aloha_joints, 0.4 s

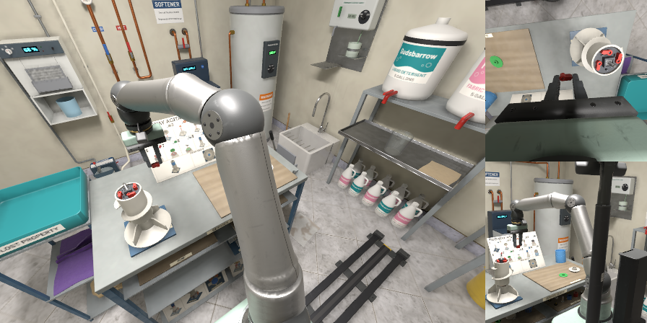R joints 15 28 36 80 -17 78 22, 583 90 317, -1 -1 -100, 1 100 -1, 24. Torso joints 535. Base. Camera 4 104 736, 64 -41 -65, -54 -84 0
[0.257, 0.497, 0.629, 1.392, -0.295, 1.356, 0.387, 0.22, 0.535, 0.000, 0.000, 0.000]

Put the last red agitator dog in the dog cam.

[0.032, 0.609, 0.604, 1.198, -0.333, 1.436, 0.563, 0.00, 0.535, 0.000, 0.000, 0.000]
